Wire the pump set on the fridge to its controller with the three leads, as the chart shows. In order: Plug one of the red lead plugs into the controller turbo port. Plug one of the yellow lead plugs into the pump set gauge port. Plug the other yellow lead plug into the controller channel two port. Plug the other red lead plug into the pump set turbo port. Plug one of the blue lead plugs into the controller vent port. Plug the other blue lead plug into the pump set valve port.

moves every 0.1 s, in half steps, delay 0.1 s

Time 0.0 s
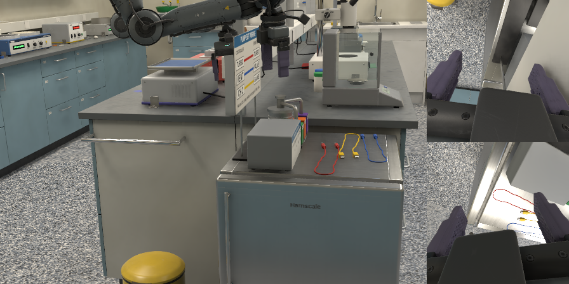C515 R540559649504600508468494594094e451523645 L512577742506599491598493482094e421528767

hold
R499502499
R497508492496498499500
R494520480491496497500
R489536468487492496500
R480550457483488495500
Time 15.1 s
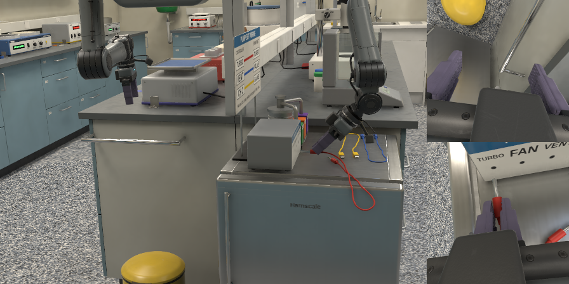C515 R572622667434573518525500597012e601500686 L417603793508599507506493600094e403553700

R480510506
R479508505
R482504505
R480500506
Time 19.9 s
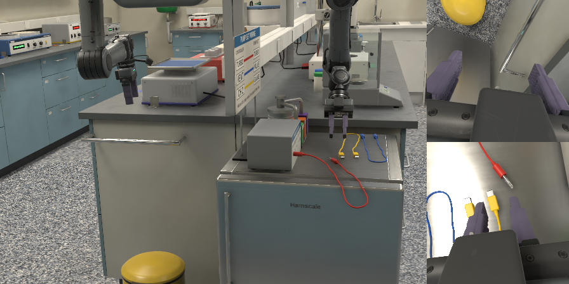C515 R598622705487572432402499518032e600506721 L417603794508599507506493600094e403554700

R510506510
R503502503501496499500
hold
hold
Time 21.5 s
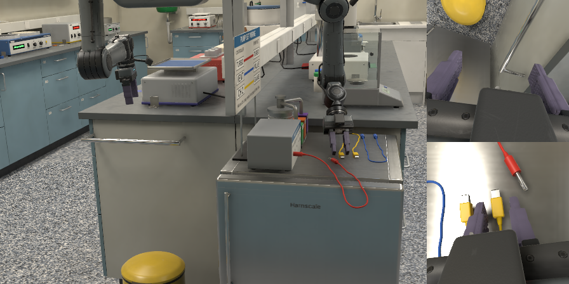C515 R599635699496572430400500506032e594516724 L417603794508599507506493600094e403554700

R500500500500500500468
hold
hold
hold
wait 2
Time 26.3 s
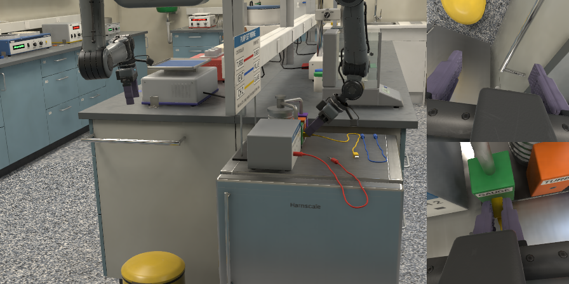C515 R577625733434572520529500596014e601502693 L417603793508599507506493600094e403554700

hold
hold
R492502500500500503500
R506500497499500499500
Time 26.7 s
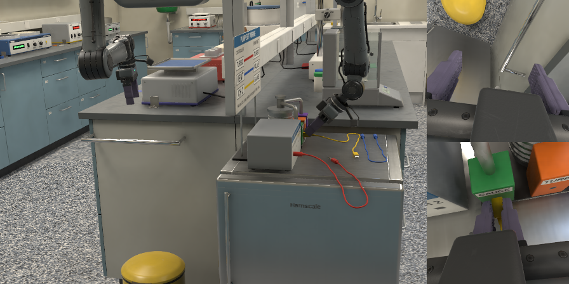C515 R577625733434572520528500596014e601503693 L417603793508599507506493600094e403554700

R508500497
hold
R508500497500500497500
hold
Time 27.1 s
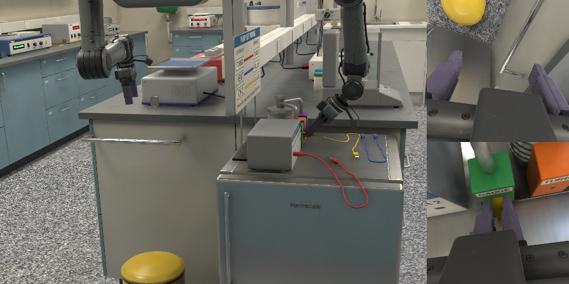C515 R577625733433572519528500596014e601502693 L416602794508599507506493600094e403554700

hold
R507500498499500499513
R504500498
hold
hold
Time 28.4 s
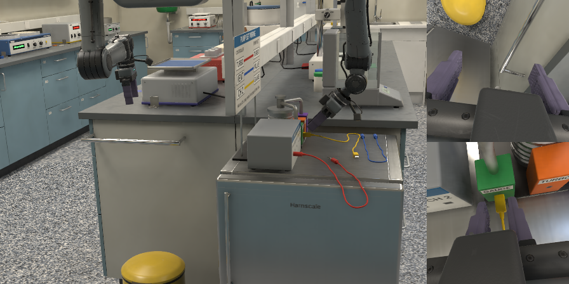C515 R579619731433573517524500597027e603496694 L417603793508599507506493600094e403554700

R531482469503448497500
R533490465503436497500
R535496462501430499500
R537498463501430499500
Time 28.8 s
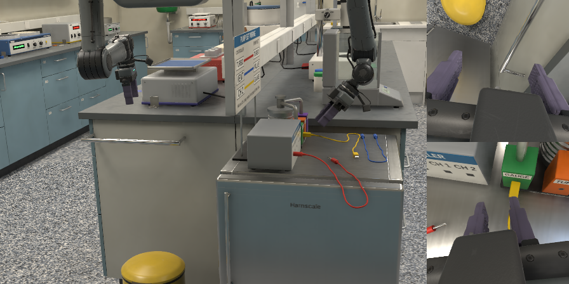C515 R586615725433574493488498599031e604497700 L417603793508599507506493600094e403554700

R537502463501430496500
R540506463501428496500
R543514463501428496500e494514538
R544520465501428496500e496508534
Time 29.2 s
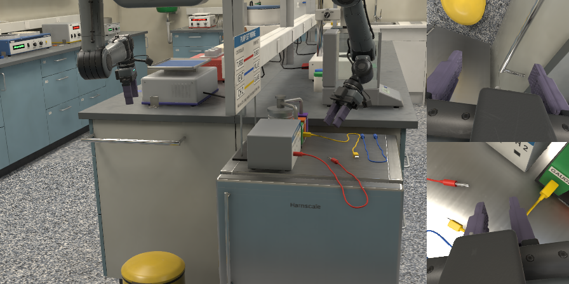C515 R595615717447576462439497579031e602503709 L417603793508599507506493600094e403554700

R546522466501430496500e497506524
R543524469501432496500
R539522473501438496500
R535518478503446497500
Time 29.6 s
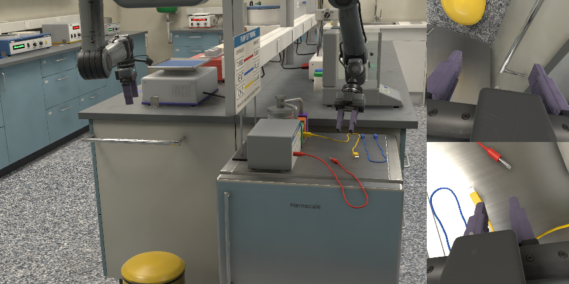C515 R605620709476578442407499537031e601505715 L417603794508599507506493600094e403554700

R526512486503462497500
R515508490500478497500
R506504497500490500500
hold
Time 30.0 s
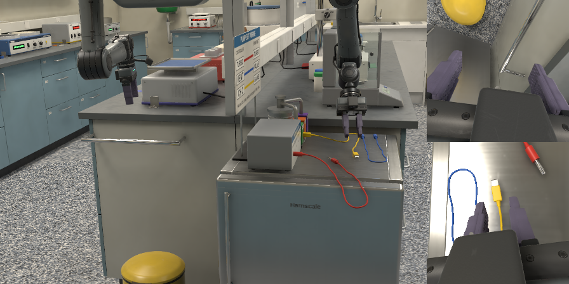C515 R611622706496579439400500507031e601504714 L417603793508599507506493600094e403554700

hold
hold
R500508494
R500516489
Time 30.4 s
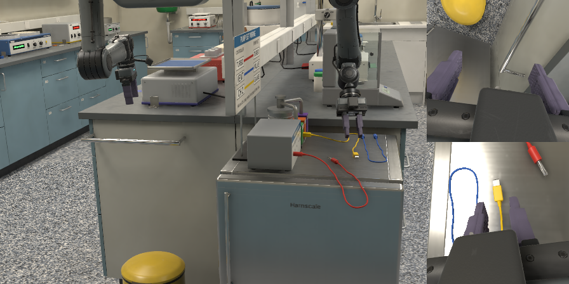C515 R611623705496579439400500506031e601504714 L417603794508599507506493600094e403554700

R499526480
R499534475
R498536476
R499532483
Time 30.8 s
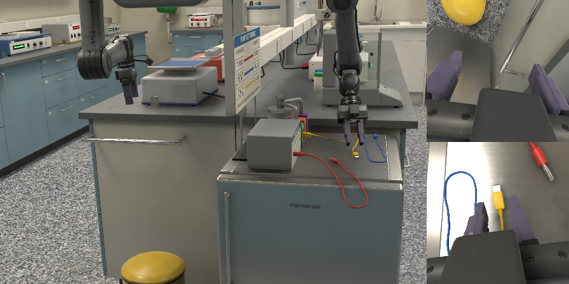C515 R611629701496579438400500506031e600508714 L417603793508599507506493600094e403554700

R500526489
R500518492
R500512494
R500508497
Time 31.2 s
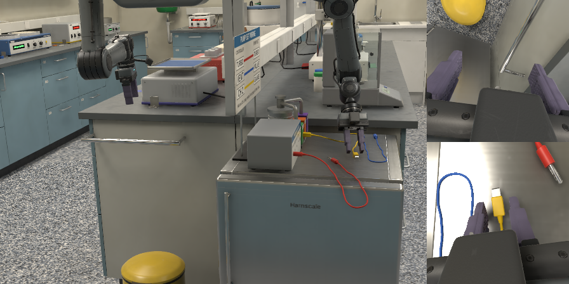C515 R611634698496579438400500506031e598512715 L417603793508599507506493600094e403554700

hold
hold
R500498500499500499468
R500500500
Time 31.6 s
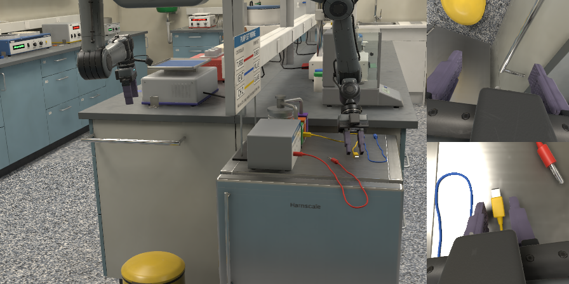C515 R611635698496579438400500506031e597513715 L417603793508599507506493600094e403554700

hold
hold
hold
hold
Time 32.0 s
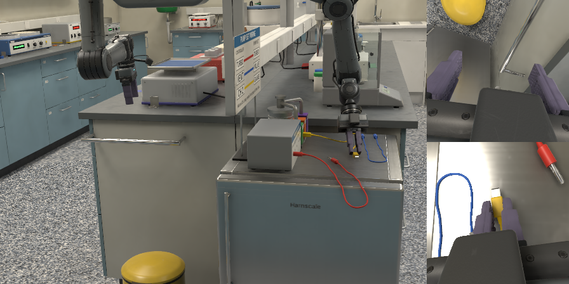C515 R611635698496578438400500506014e597514716 L417603793508599507506493600094e403554700

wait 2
R500492500
R500482500500502500500
R496464502501510499500
R487450502501522501500
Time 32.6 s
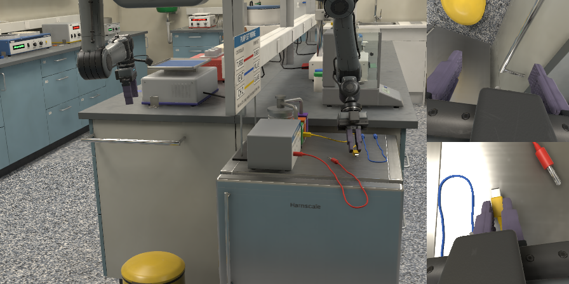C515 R610632698496579438400501508014e598512715 L417603794508599507506493600094e403554700

R479446502501540501500
R469454507500556500500
R459472511499566501500
R454488514499572501500
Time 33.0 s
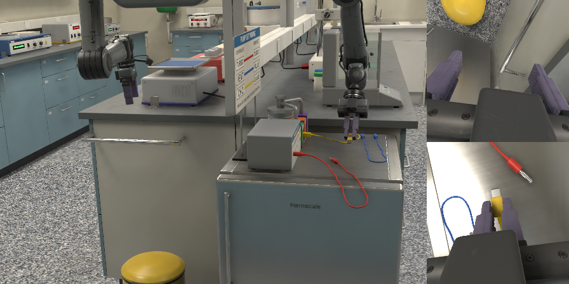C515 R605622700475579444409501541014e602502709 L417603793508599507506493600094e403554700

R452494516500574500500
R455496516501574501500
R458496518501574501500
R457498520501574501500
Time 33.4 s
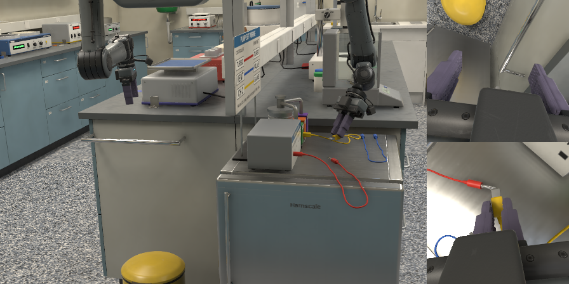C515 R595620703449579466445500583014e604499704 L417603794508599507506493600094e403554700

R458500521501574499500
R460500520501574499500
R458504521501566501500
R458510521501558501500
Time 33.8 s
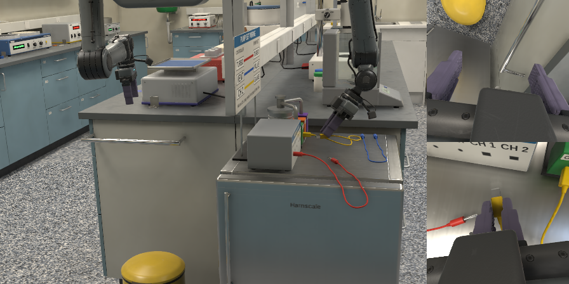C515 R585620707438579497497501600014e605491696 L417603793508599507506493600094e403554700

R462516520503544500500
R468518514501528499500
R478514509501516499500
R487506505
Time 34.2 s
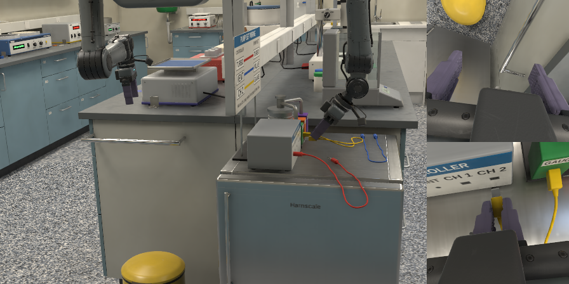C515 R577623711440578516525500597014e605490693 L417603793508599507506493600094e403554700

R494502500
hold
hold
hold
R497500500500500503500
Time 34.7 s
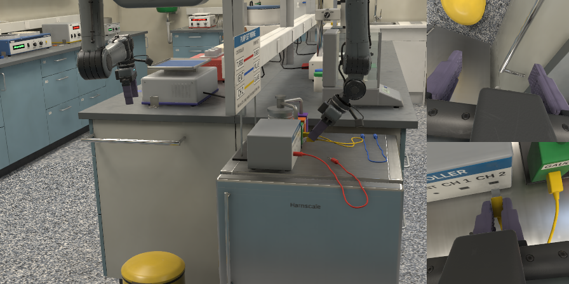C515 R576624711441579517527500596014e605490693 L417603793508599507506493600094e403554700

R492500500500502503500
R486500503
R483500503499500501500
R482500505500500503500
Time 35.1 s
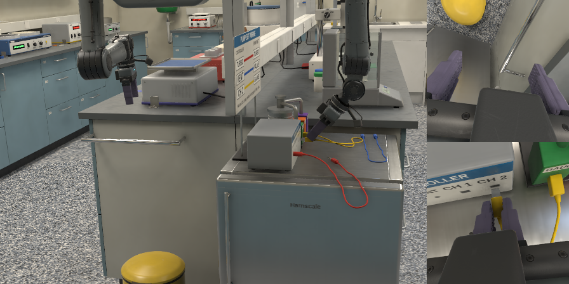C515 R575624711440578517528500596014e605491693 L417603793508599507506493600094e403554700

R479500505
R472502507502500504500
R465502508502500507500
R466504510
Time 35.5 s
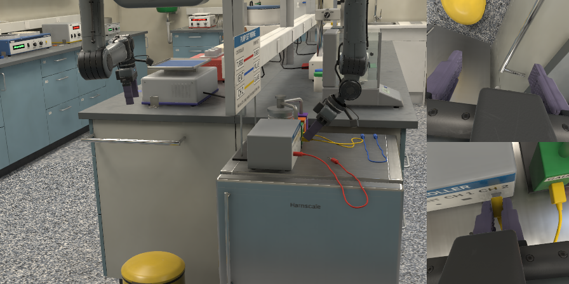C515 R572624712440578517528500596014e605491693 L417603793508599507506493600094e403554700

R464504510
R464504510503500508500
hold
hold
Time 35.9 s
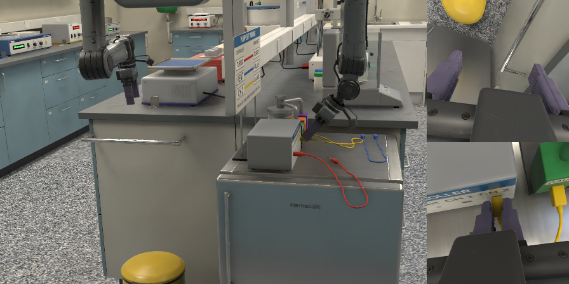C515 R571624712439578517528500596015e605491693 L418603793508599507506493600094e403554700

hold
R489502503500500503500
R504500498500500500500
R507500498500500500500
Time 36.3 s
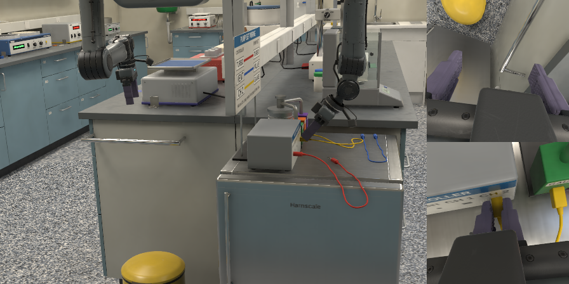C515 R571624712440578517528500596014e605491693 L417603793508599507506493600094e403554700

R507500498
hold
hold
R506500500499500499513
R504500498
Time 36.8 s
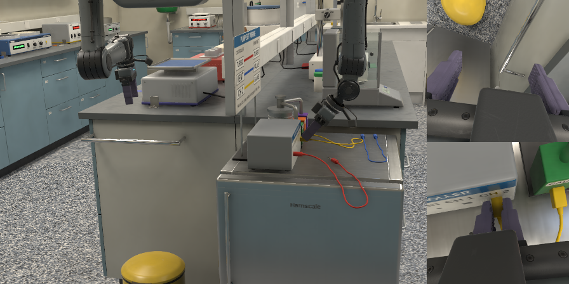C515 R571624712439577517528500596014e605491693 L416602794508599507506493600094e403554700

R503500500
R501500499500500500500
hold
R500498500
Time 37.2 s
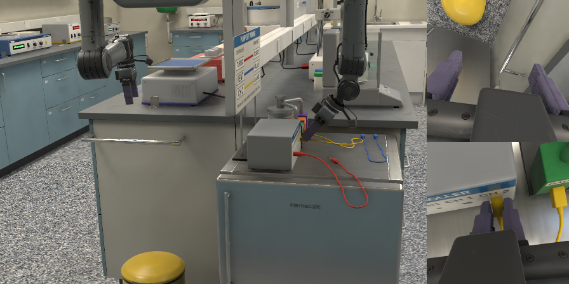C515 R571624712439578517528501596024e605491693 L417603794508599507506493600094e403554700

R501492501
R507484498
R514472491500504500500
R519462482501512501504
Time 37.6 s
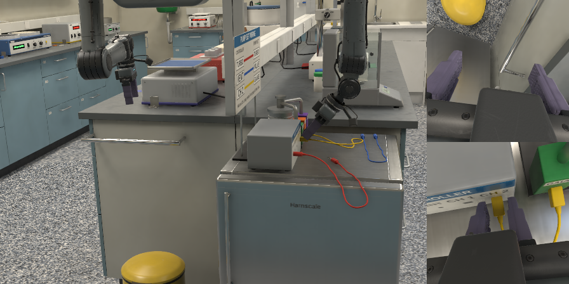C515 R572622712439578517528501596027e605489693 L417603794508599507506493600094e403554700

R524464468501526501500
R531472452503540503500
R536488435506554503500
R540504422506564503500
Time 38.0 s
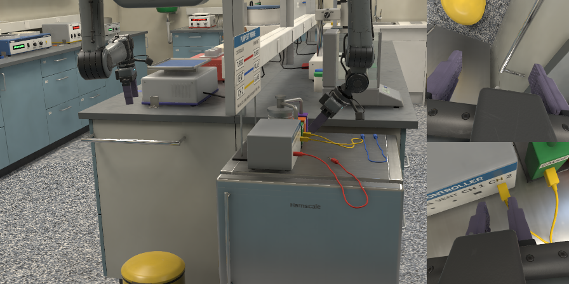C515 R577615705443577529545500589027e606483693 L417603794508599507506493600094e403554700

R541518415504570504500
R542528416504570504500
R538534424506564503500
R534534434506554503500
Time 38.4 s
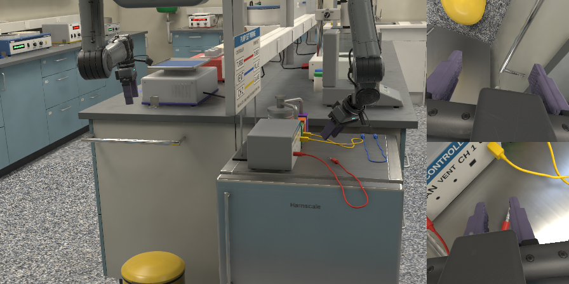C515 R587617688462574555582500557031e599496679 L417603793508599507506493600094e403554700

R525526450503540503500
R516516468500526500500
R509508487501514499500
hold
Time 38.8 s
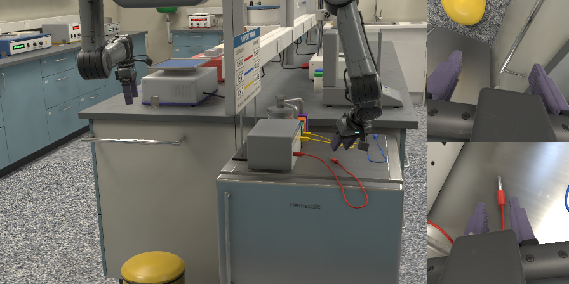C515 R593623677480573566596501529031e587508664 L416602793508599507506493600094e403554700

hold
R500502500
hold
hold
R500508506
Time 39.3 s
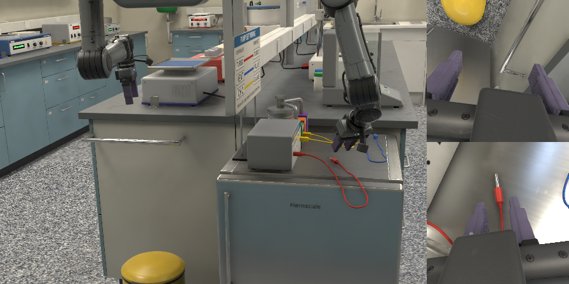C515 R593623676481572567596500527031e586509663 L417603793508599507506493600094e403554700

R498516511
R492526520
R491536524497500500500
R494536524e493526513
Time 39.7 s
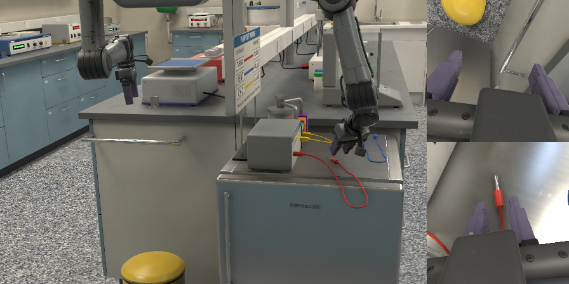C515 R592628679481572567596500527031e585511664 L417603793508599507506493600094e403554700

R495532520e489528512
R495526514
R497520509
R500512506
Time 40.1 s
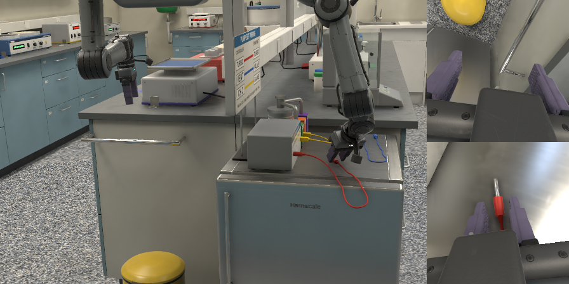C515 R591634684481573566596500527031e583516666 L417603794508599507506493600094e403554700

R500506503
R500502503
hold
R500500500
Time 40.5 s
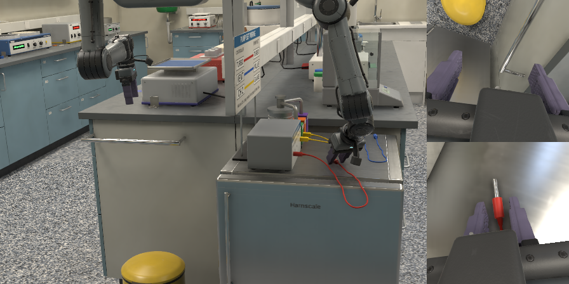C515 R591636684481573566596500527031e582518666 L417603793508599507506493600094e403554700

R500500500500502500468
hold
hold
hold
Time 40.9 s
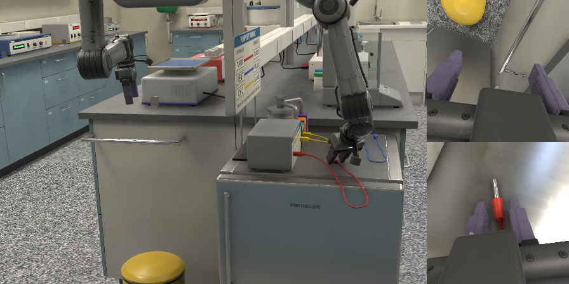C515 R591636684482573566597500526025e582518666 L417603793508599507506493600094e403554700

hold
hold
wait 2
R500494500
R501484501500498500500
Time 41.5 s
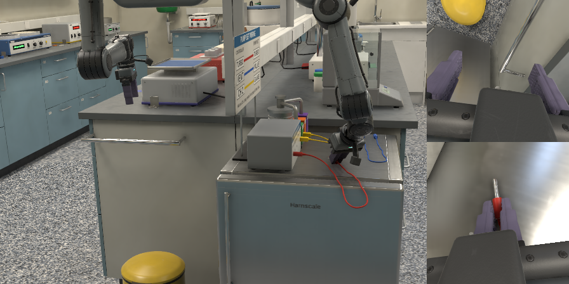C515 R591636684482573566597500526012e582518666 L417603793508599507506493600094e403554700

R505468510500492500500
R505454524500484500500
R509446546500474500500
R511446568500466500500
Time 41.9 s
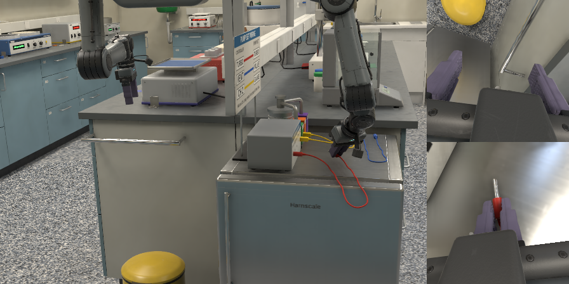C515 R591629687478573565595500532012e589510670 L417603793508599507506493600094e403554700

R512454587500462500500
R512464599500458500500
R512476604500456500500
R512484607500458500500
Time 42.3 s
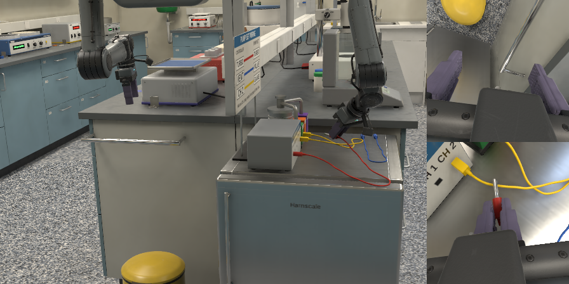C515 R594619705462573556582499557012e601496684 L417603793508599507506493600094e403554700

R511496609499458501500
R511506606499458501500
R512514599499460499500
R507520589499462499500
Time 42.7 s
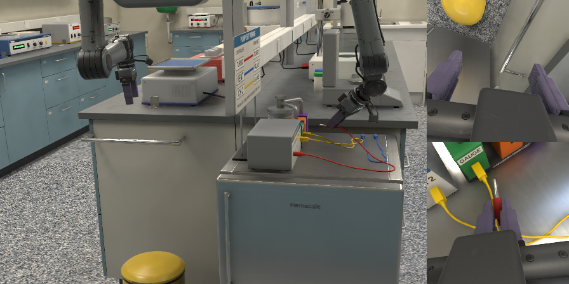C515 R596618729445573541560500580012e605491694 L417603794508599507506493600094e403554700

R498524575499464499500
R487526561499466499500
R477524542497474500500
R474520522499482501500
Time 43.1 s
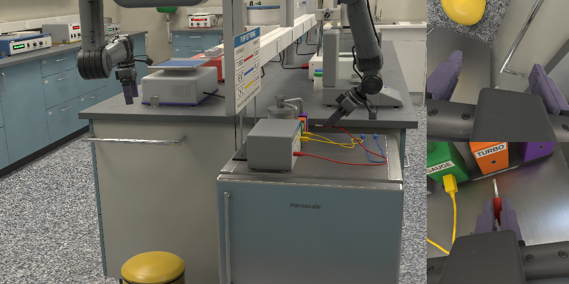C515 R596623746436573525535499594012e603502705 L417603794508599507506493600094e403554700

R479514508500490500500
R487508502
hold
hold
